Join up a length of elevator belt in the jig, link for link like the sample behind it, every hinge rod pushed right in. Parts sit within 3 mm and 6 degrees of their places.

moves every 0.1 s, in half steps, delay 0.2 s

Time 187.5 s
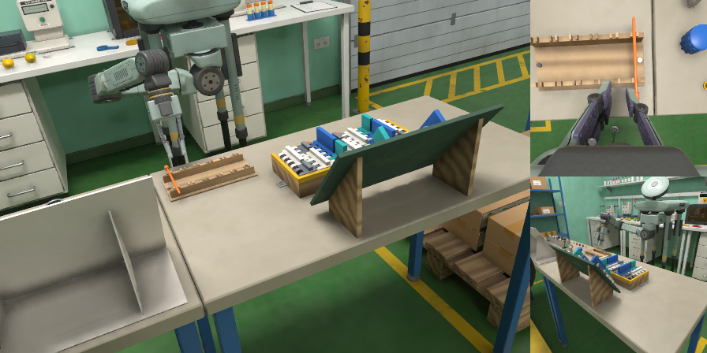C531 R419637524512594468406500465024e353612605

hold
R500500500
hold
R500502500
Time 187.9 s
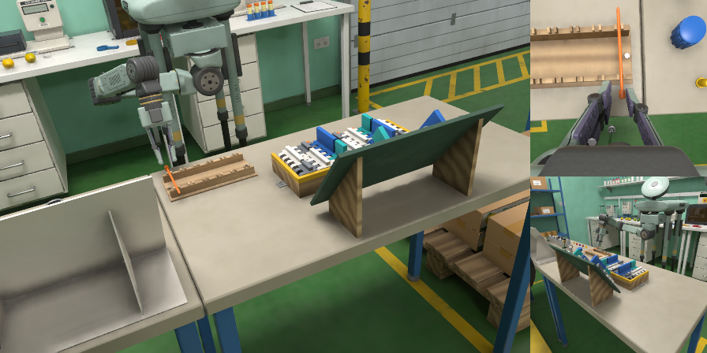C531 R416640524512594467406500466024e352614607

R496512499500498500500
R491524497501494499500
R490530499503492500500
R493526499500494500500
R499516499
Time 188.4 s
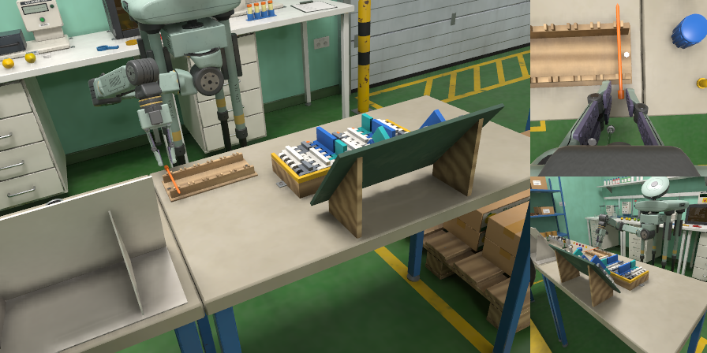C531 R415643523513594468407501463024e352617607

R500510500500498500500
R500504500
hold
hold
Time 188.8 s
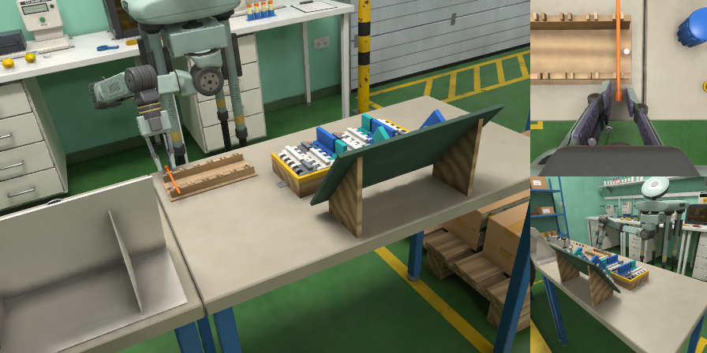C531 R414646523513594469408500461024e351619608

R500500500500500500476
hold
hold
hold
hold
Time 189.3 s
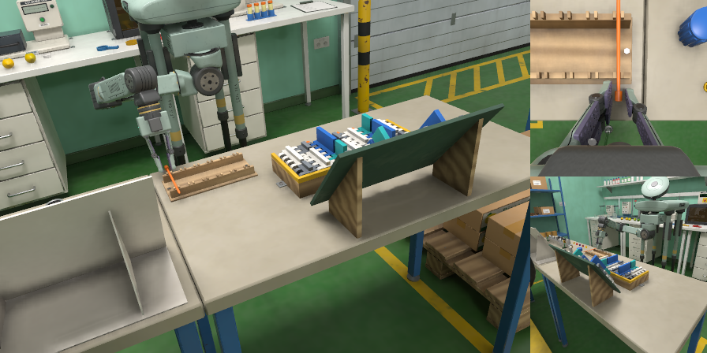C531 R414646523513594469408500461014e351619608

hold
hold
hold
R501490501
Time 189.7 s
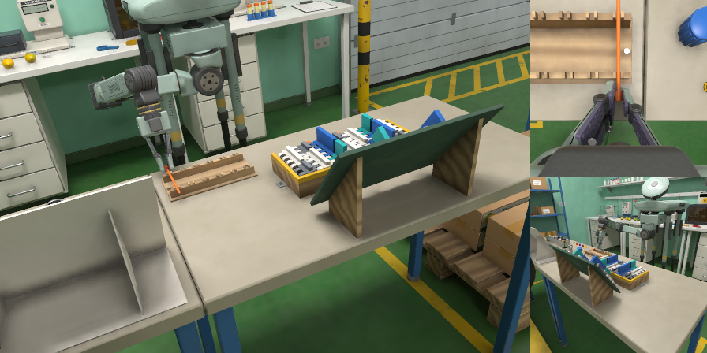C531 R414646523513594469408500461011e351619608

R506472503
R521460512
R547462526
R572470538
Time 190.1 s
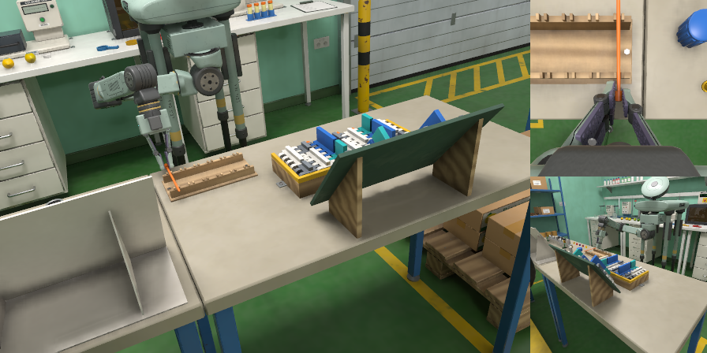C531 R415643524514594469408500461011e352616607

R586478546
R592482549
R593482550
R594482552
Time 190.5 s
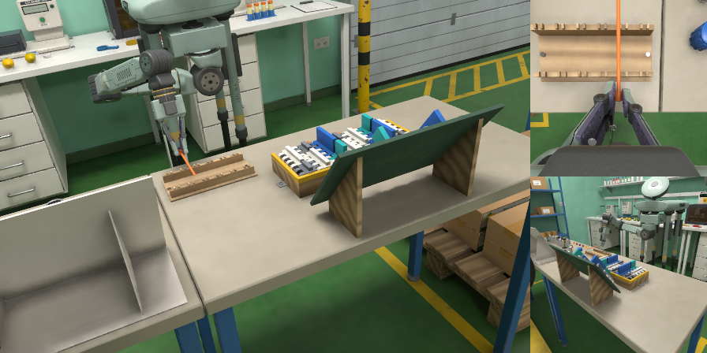C531 R430637532513594469408500461011e355609602

R594486552
R593488550
R593490550
R594494552
